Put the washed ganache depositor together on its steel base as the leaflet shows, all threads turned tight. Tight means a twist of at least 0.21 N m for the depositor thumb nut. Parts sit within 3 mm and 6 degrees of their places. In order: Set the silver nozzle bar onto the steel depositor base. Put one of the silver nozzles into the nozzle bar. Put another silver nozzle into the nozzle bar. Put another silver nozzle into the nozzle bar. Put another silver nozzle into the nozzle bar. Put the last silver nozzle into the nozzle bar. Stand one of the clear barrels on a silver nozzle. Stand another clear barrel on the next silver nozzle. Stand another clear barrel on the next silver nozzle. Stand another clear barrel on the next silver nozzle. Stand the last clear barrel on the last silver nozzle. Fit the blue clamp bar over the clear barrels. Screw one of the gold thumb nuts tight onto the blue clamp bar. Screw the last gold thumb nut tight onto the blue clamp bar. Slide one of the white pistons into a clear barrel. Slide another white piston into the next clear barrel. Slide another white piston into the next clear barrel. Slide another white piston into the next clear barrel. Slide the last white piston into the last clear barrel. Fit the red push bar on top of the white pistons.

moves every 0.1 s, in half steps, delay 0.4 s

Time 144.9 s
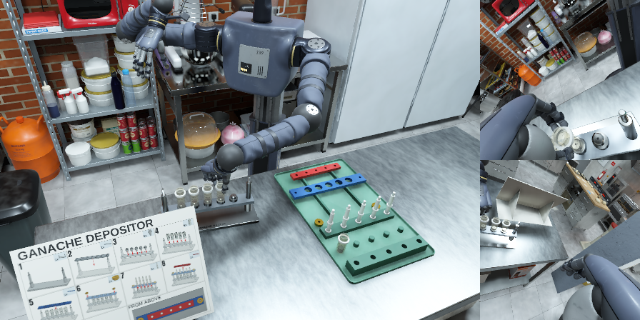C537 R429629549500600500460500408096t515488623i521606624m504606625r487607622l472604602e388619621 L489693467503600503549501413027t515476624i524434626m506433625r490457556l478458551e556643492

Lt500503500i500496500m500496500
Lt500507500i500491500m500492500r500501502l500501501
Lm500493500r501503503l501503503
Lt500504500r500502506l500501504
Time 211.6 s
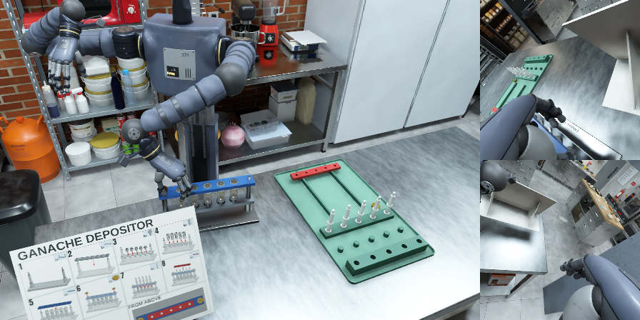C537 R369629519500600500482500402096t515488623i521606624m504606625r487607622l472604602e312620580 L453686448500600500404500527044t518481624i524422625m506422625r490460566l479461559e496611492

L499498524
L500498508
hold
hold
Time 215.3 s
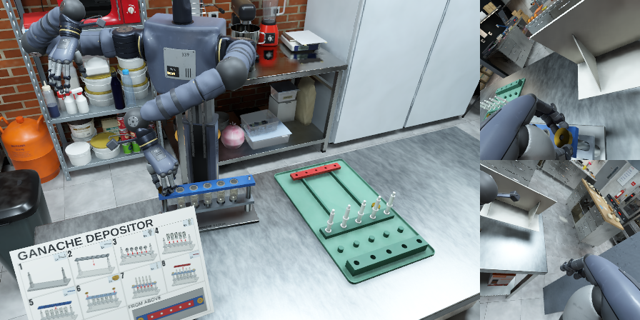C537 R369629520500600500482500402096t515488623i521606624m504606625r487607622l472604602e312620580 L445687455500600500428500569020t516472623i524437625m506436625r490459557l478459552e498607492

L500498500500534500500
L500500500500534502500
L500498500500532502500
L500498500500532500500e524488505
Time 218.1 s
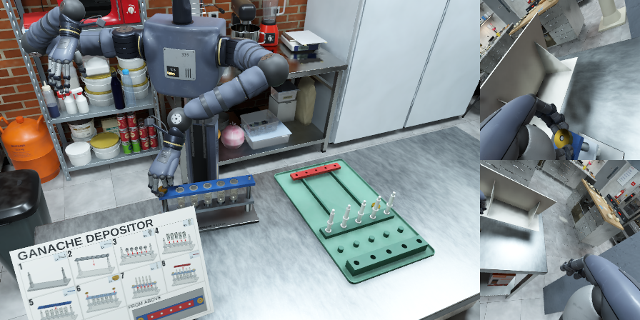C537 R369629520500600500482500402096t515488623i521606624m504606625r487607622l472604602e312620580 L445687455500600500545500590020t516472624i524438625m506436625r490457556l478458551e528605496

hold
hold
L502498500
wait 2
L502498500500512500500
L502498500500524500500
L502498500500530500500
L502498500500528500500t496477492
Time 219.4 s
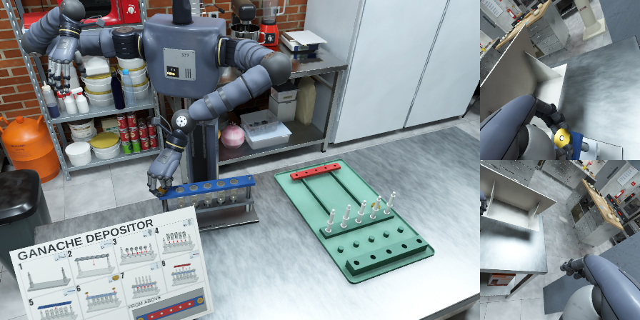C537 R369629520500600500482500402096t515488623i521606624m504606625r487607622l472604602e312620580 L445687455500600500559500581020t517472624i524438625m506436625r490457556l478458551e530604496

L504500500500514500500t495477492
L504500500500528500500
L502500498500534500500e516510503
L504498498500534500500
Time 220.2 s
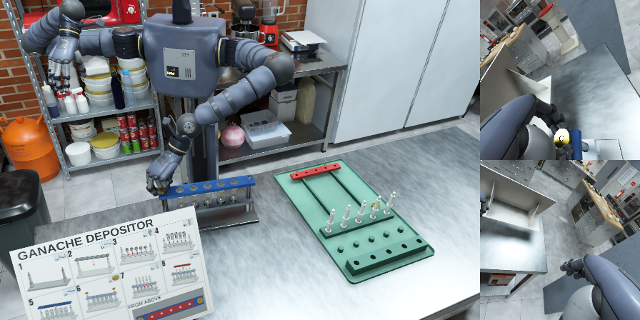C537 R369629520500600500482500402096t515488623i521606624m504606625r487607622l472604602e312620580 L445687456500600500578500562019t517472624i524438625m505436625r490457556l478458551e532605497

hold
hold
L502498496500514502500t491478492m501511495
L502498496500526502500
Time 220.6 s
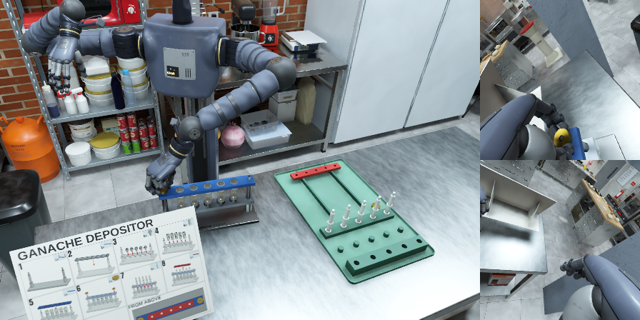C537 R369629520500600500482500402096t515488623i521606624m504606625r487607622l472604602e312620580 L445687456500600500588500547019t518472624i523438625m505437625r490457556l478458551e534608497

L502498496500530500500
L502500498500528500500
L502498498500518500500t489478491i499512496m500510495
L502498498500508500500
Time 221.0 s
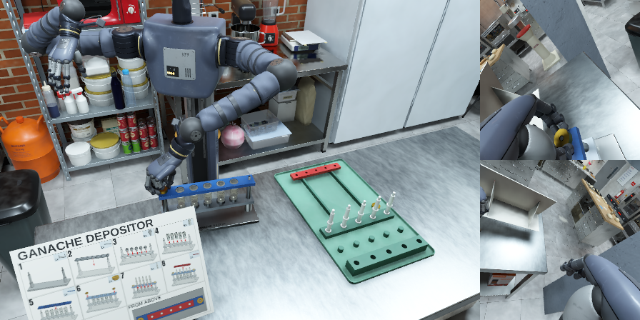C537 R368629520500600500482500402096t515488623i521606624m504606625r487607622l472604602e312620580 L445687456499600500591500541019t518472624i523438625m506437625r490457556l478458551e534610497

hold
hold
Lt494489497i499506498m500505498
L502496498t500501500i499500500m500501500
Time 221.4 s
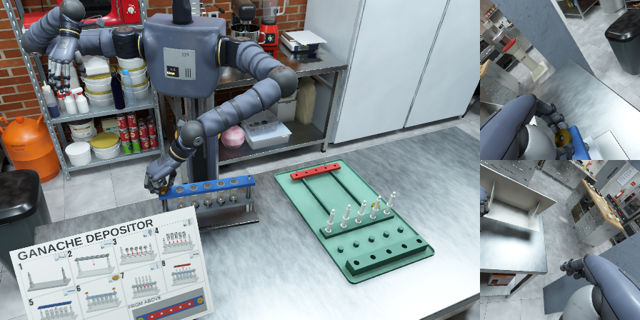C537 R369629520500600500482500402096t515488623i521606624m504606625r487607622l472604602e312620580 L445687456500600500596500527020t518472624i523437625m507437625r490457556l478458551e535615497

Lt500502500i500499500m500499500
L502496498t499503500i500498500m500498500
L502494500t499503500i500497500m500497500
L500492500t498507500i500491500m500492500r500501502l500501501
L500478502t497506500i500490500m500491500r500503503l500500503
L500462502i500493500r500502506l500501503e504476504
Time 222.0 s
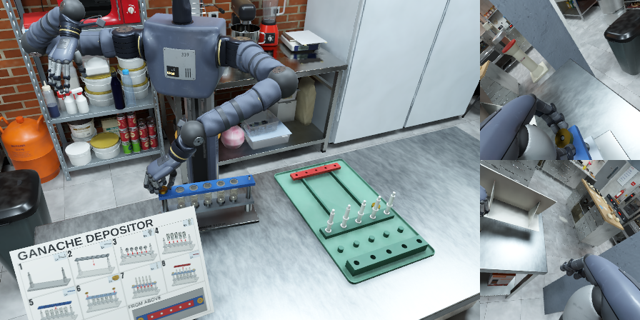C537 R369629520500600500482500402096t515488623i521606624m504606625r487607622l472604602e312620580 L445686455500600500596500527024t520474624i523436625m507435625r490457556l478458551e535615497

L500456500m499497500r500501504l501502506
L500460502
L500474502r500500502l500500503
Lr500500502l500500502
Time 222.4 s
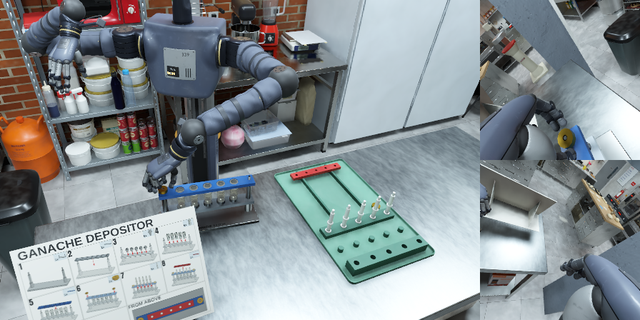C537 R369629520500600500482500402096t515488623i521606624m504606625r487607622l472604602e312620580 L445684455500600500596500526038t517480624i524427625m507428625r490459557l478459552e536614497

Lr500500502
Lt499500500r500500502
Lr500500502l501500501
Lr500500502
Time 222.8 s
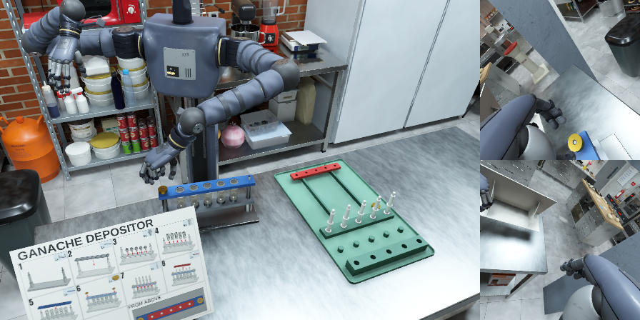C537 R369629520500600500482500402096t515488623i521606624m504606625r487607622l472604602e312620580 L445676455499600500597501526042t516482624i523425625m506425625r490460562l478461558e536610498

L498500500t500500501
L498502500
hold
hold
hold
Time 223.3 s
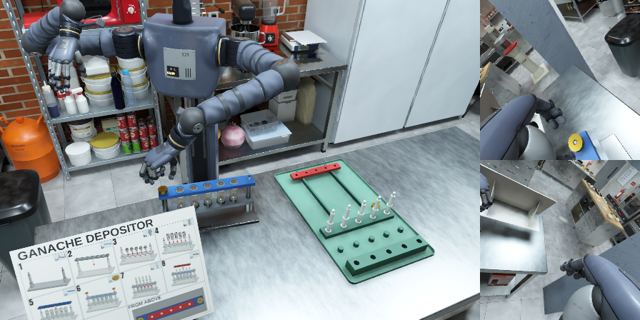C537 R369629520500600500482500402096t515488623i521606624m504606625r487607622l472604602e312620580 L445676455500600500597500526042t515482624i523425625m506425625r490460565l479461560e536610498

Le502506500
Le504526498
Le508544498
Le510548500
Le508548500
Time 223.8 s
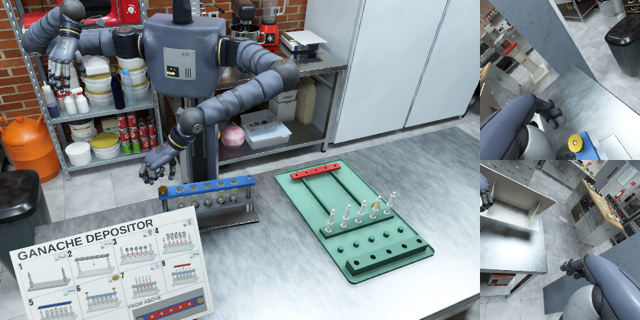C537 R369629520500600500482500402096t515488623i521606624m504606625r487607622l472604602e312620580 L445676455500600500597500526042t515482625i523425625m506425625r490460566l479461560e536610498

Le504552502
Le502550502
Le498546502
hold
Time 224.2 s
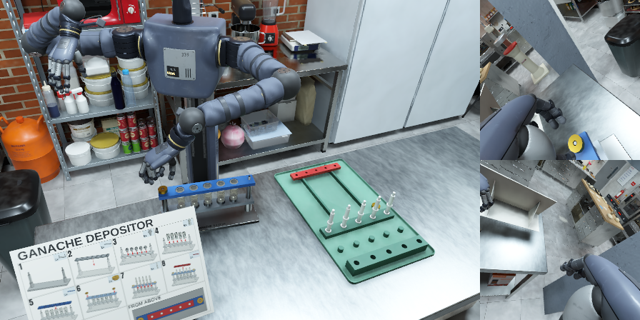C537 R369629520500600500482500402096t515488623i521606624m504606625r487607622l472604602e312620580 L445676455500600500597500526042t515482625i523424625m506425625r490460566l479461560e538618497

hold
hold
L504498502500498500500
L528498505500486500500
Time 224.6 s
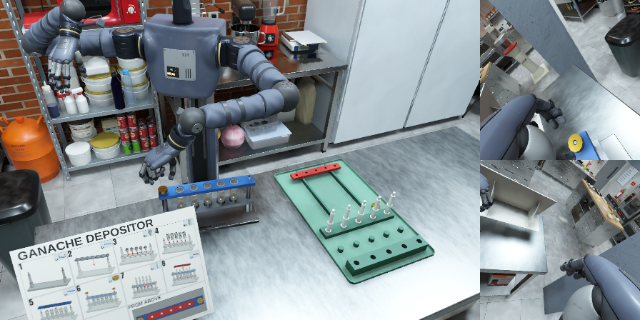C537 R369629520500600500482500402096t515488623i521606624m504606625r487607622l472604602e312620580 L445676455499600500596500526042t515482625i523424625m506425625r490460566l479461560e538629498

L554500507500474500500i500501500
L570500509500466500500
L574500512500464500500
L574500512500464500500
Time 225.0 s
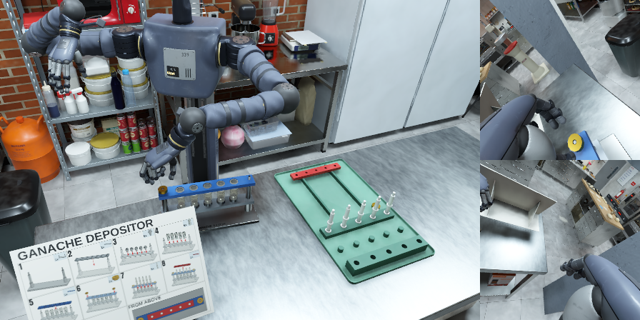C537 R369629520500600500482500402096t515488623i521606624m504606625r487607622l472604602e312620580 L446676456500600500596500528042t515482625i523424625m506425625r490460566l479461560e538629498

L572500510500464500500t500499500m500501500
L570500509500464500500
L572500510500464498500
L574500510502464498500
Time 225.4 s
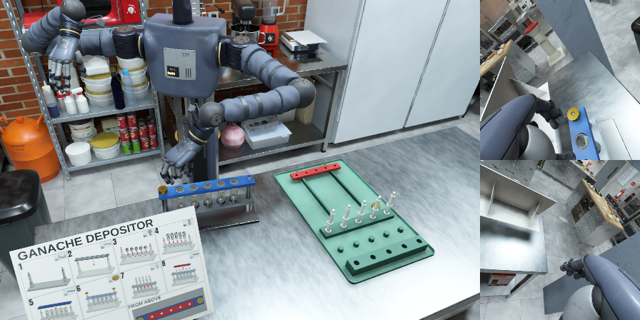C537 R369629520500600500482500402096t515488623i521606624m504606625r487607622l472604602e312620580 L461676458499600500586501552042t515482625i523425625m506425625r490460566l479461560e551628505

L574500510502464500500
L572500510500464500500
L572500510500464498500
L572500510500464498500
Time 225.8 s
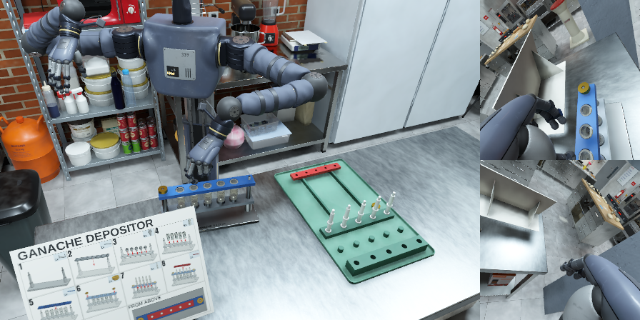C537 R369629520500600500482500402096t515488623i521606624m504606625r487607622l472604602e312620580 L477676460500600500568500573041t515481625i523425625m506426625r490460566l479461560e563627515

L572500510500462500500t500498499
L572500510500464500500t500499500i500501500
L572500510500464500500
L572502512500464500500
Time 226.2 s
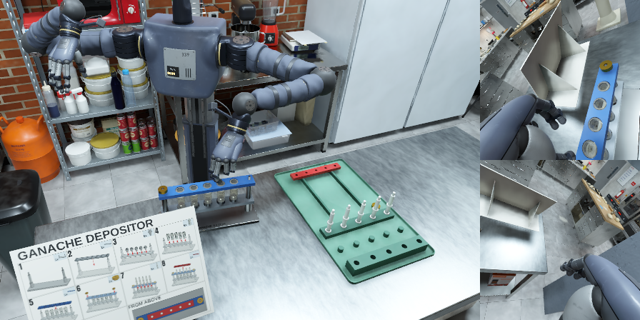C537 R369629520500600500482500402096t515488623i521606624m504606625r487607622l472604602e312620580 L493676462500600500545500589041t515481625i523425625m506426625r490460566l479461560e572627525

L572502512502464498500t500499500
L572502510502464498500t499500500m500501500
L572504508500464500500
L572504510500464500500
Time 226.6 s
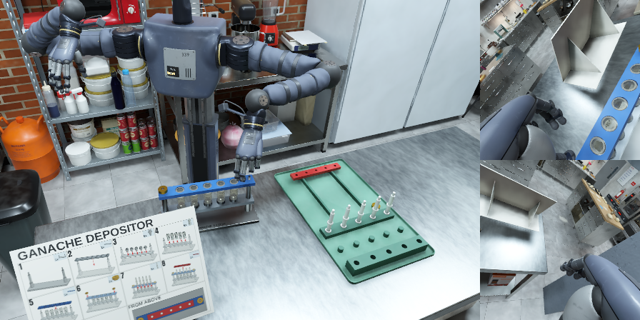C537 R369629520500600500482500402096t515488623i521606624m504606625r487607622l472604602e312620580 L509676464499600499518501598039t515480625i523426625m506426625r490460566l479461560e578626536

L572504510500464498500
L572506510500462498500
L572506510500462500500
L572508510500464500500
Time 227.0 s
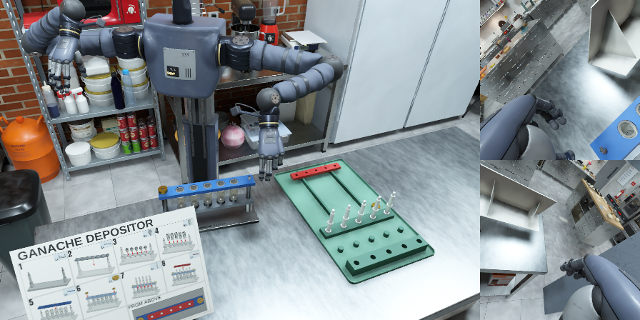C537 R369629520500600500482500402096t515488623i521606624m504606625r487607622l472604602e312620580 L525677466499600500490500600038t515480625i523426625m506426625r490460566l479461560e582624545

L572508510500464498500
L572508512500464500500
L572508512500464500500
L572510510502464500500
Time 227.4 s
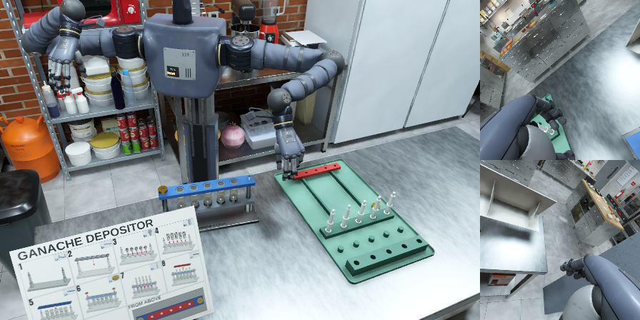C537 R369629520500600500482500402096t515488623i521606624m504606625r487607622l472604602e312620580 L541678468499600499462500593038t515480625i523426625m506427625r490460566l479461560e585623552

L572510510502464498500
L572510510500464498500
L572510510500462500500
L572510510500462500500
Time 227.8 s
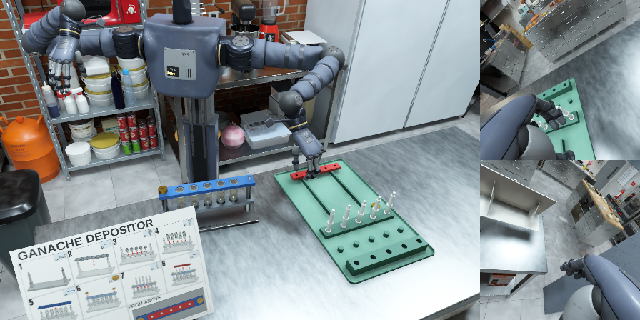C537 R369629520500600500482500402096t515488623i521606624m504606625r487607622l472604602e312620580 L557680471499600499438500579038t515480625i523426625m506427625r490460566l479461560e586621558

L570510509500464498500e502506502
L572510510500464498500e502506502
L572510508500464500500e502502498
L570510509500464500500e502500496
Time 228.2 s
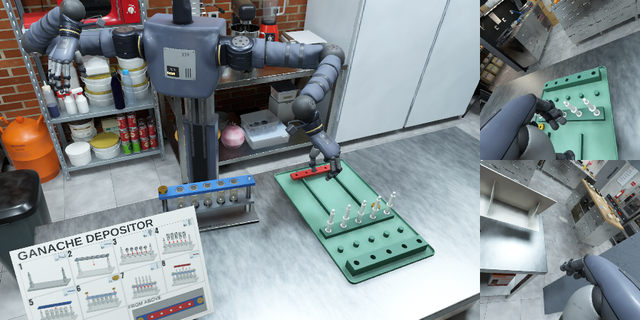C537 R369629520500600500482500402096t515488623i521606624m504606625r487607622l472604602e312620580 L573682473499600500419500558038t515480625i523426625m506427625r490460566l479461560e586620560

L570510509500464500500e498502490
L572510510500464498500e499504488
L572510510500464498500
L572510510500464500500
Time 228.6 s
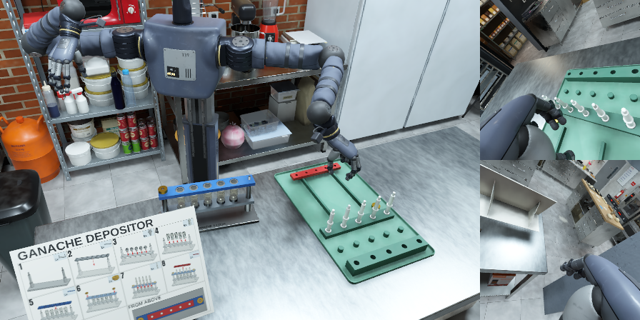C537 R369629520500600500482500402096t515488623i521606624m504606625r487607622l472604602e313620580 L589684475500600500406500533038t515480625i523426625m506427625r490460566l479461560e586621561

L570510509500462500500
L570510509500462498500
L572514510500464498500
L570528509500466500500
